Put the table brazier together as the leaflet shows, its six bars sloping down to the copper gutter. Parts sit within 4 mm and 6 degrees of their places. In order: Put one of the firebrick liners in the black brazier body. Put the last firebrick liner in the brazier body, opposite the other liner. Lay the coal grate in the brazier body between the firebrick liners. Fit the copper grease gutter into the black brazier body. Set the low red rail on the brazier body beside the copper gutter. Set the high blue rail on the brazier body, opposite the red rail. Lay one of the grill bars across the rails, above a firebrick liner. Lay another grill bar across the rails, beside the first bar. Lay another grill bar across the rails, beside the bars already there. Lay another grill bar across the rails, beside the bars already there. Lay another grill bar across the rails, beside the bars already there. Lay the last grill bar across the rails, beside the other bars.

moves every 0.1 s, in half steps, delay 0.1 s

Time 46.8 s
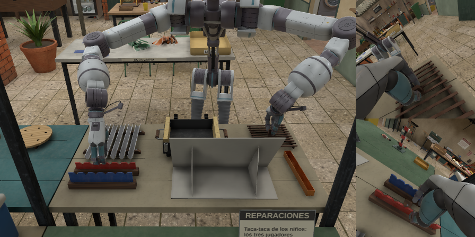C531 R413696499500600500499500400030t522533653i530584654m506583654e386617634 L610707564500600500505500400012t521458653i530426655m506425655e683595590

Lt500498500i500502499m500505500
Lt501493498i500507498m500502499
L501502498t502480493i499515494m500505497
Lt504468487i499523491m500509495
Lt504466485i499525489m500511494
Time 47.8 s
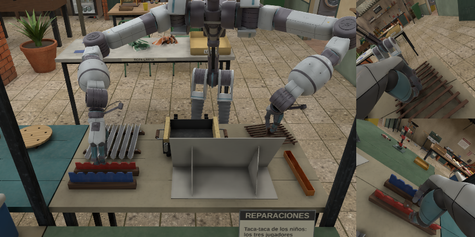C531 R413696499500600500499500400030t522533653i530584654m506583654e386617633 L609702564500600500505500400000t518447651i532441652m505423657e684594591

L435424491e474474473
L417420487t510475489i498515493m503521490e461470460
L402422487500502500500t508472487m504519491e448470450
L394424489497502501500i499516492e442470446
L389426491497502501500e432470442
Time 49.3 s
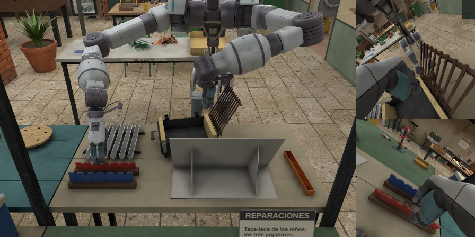C531 R413696499500600500499500400030t522533653i530584654m506583654e385618634 L522668553501600495499495400000t516439648i530447650m505431655e619581553

L430526483496500502500t509480491i499509495e435516488
L470514491t511480491i501510495
hold
hold
Lt508484493i500507497m501511495
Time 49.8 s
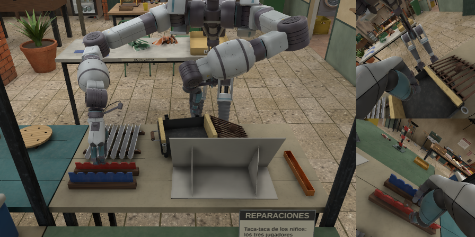C531 R413696499500600500499500400030t522533653i530584654m506583654e386617633 L514671551500600494499494400000t516438648i530447650m505430655e610583551

Lt507491496i500503499m501509496
L498500499t505496498i500499501m501506497
L503492502t504501500i499495502m501504498
L513482506t503512503i501486504m500496500
L531480510500498504500t502523504i502481504m499490500
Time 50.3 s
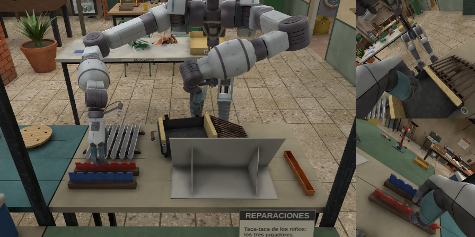C531 R413696499500600500499500400030t522533653i530584654m506583654e386617634 L514670551500600494500494400000t516440648i531445651m505429655e612582551

L552488515502498508500t502525504i503478505m499489500e569496514
L577502516502496515500i503482503m500493500e605506524
L597512517504494521500t501508501i500491501e634518537
L614524516505492526500t501502501i499496500m501500500e661534555
L624530512505492531500i498498500e666542573
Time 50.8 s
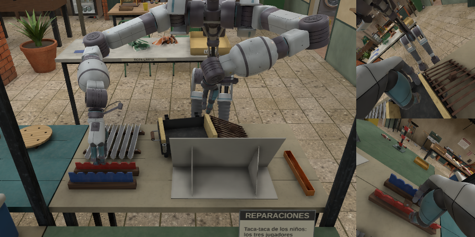C531 R413696499500600500499500400030t522533653i530584654m506583654e386617634 L535671556485599495505495400024t519465652i533421655m505419655e641585560

L624542515505492534500t501500501i498499500e661548589
L619552521504492533500i498500500e647550597
L601560522502492527500t501500500e620544592
L581562521503494523500t501499500m501501500e587540576
L553554513501496514500e553528551
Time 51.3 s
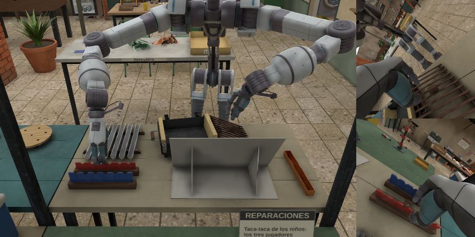C531 R413696499500600500499500400030t522533653i530584654m506583654e386617634 L562684561459591494513500401024t520464653i531420655m505419655e676597583

L530550509500498507500t501499500i499500499e526522527
L511534505501498503500
hold
L502504501
hold
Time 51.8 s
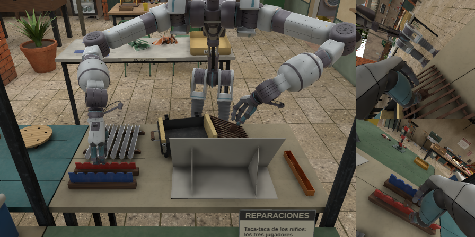C531 R413696499500600500499500400030t522533653i530584654m506583654e386617633 L566691562456590494514500401023t521464653i530420654m506420655e679600587

hold
L497508498
L493520496
L489530495
L486532496
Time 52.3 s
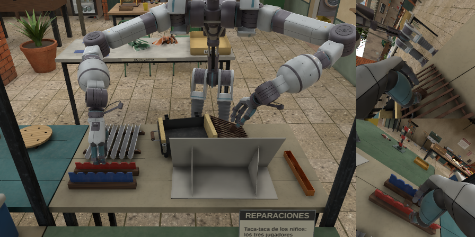C531 R413696499500600500499500400030t522533653i530584654m506583654e386617633 L565695561456590494514500401023t521464653i530420654m506420655e678602585

L487528499
L491520499497500501500
L496512500e494500494
hold
hold
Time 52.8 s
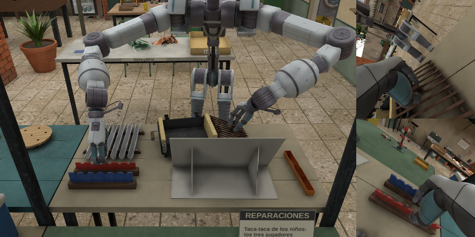C531 R413696499500600500499500400030t522533653i530584654m506583654e386617633 L563699561456590493514499401023t521464653i530420654m506420655e676604583

hold
L500500500t501500500m500501499
Lt501497500i500503500m500505499
Lt500496500i500504500m500505500
Li500504500m500504500
Lt500496500i500504500m500504500
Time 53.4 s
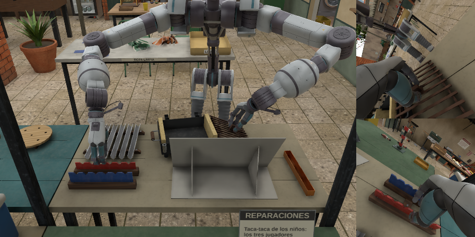C531 R413696499500600500499500400030t522533653i530584654m506583654e386617633 L563699561456590493514499401015t521460653i530424654m506425654e676604583

Li500504500m500505500
Lt500496500i500504500m500501500
Lt500496500i500505500m500499500
Lt500499500i500501500m500501500
Lt501487496i500508497m500506498
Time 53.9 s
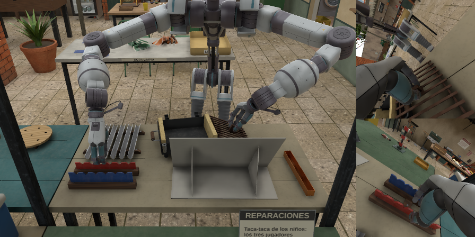C531 R413696499500600500499500400030t522533653i530584654m506583654e386617634 L563699561456590493514499401010t521457653i530428655m506427655e676604583

Lt503476490i499516493m500510496
Lt504469487i499520491m500511495
hold
Li500520492
Lm501511496
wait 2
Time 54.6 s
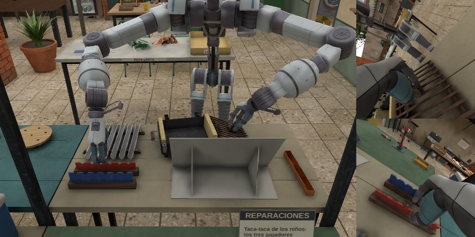C531 R413696499500600500499500400030t522533653i530584654m506583654e386617633 L563699561456590493514499401006t522456653i532429654m505430654e676604583

L503488499501500494500
L506474501503500488500
L504454500503500480500
L506444501503500476500e484458481
L503432499503500472500e473450472
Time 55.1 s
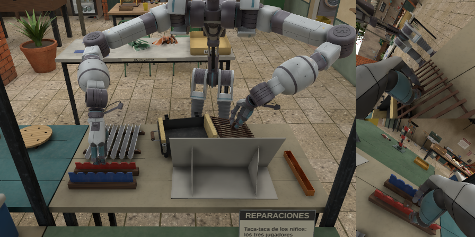C531 R413696499500600500499500400030t522533653i530584654m506583654e386617633 L565693561468595495515500401006t523456653i532430654m505429655e673599581

L497430501505500468500e462452465
L493430500505500468500e456456464
L491432499504500470500e455456466
L489432498503500476500e464458474
L489434498503500483500e474464482
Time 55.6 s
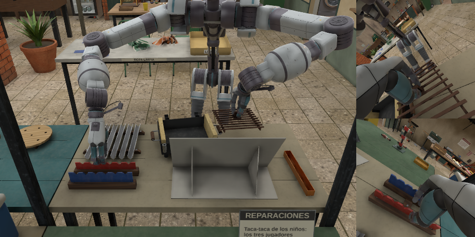C531 R413696499500600500499500400030t522533653i530584654m506583654e386617633 L564676561493600499515500401006t523456653i532430654m505429655e664587573

L491440499502500489500e481470489
L493452500502500492500e484476492
L496472500m501511494e489486495
Le497494498
hold
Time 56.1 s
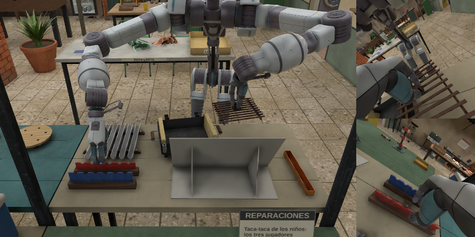C531 R413696499500600500499500400030t522533653i530584654m506583654e386617633 L563667561499600501514501401006t523456653i532430654m506429655e660582571

hold
hold
hold
L483496501
L464494497497498501500
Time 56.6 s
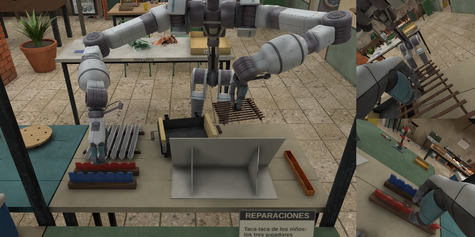C531 R413696499500600500499500400030t522533653i530584654m506583654e386617633 L562667561499600501514501401006t523456653i532430654m506429655e660583570

L445496495e457496474
L434496493497500501500e446494470
L419494491497500501500e433496464
L407494491496500502500e427498463
L400498491496500502500e418502462
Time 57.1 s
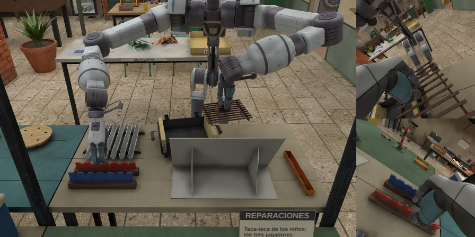C531 R413696499500600500499500400030t522533653i530584654m506583654e386617633 L543667559499600499515499401006t523456653i532430654m506429655e644582561

L397496489496498502500e416500465
L395492488495498504500e411498469
L397496489e412502472
L401502489495500504500e414506476
L412512491e420510482
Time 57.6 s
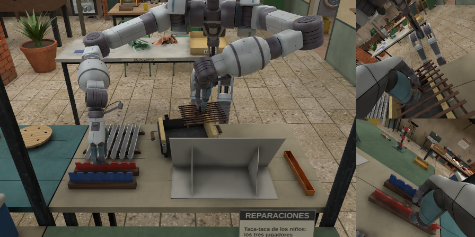C531 R413696499500600500499500400030t522533653i530584654m506583654e386617633 L516668555497600496516497401006t523456653i532430654m506429655e621584553

L430520492496498502500e437514488
L446526493496498502500e447516491
L464530497e466518494
L478522498496500502500e479514496
L489510498e491506499
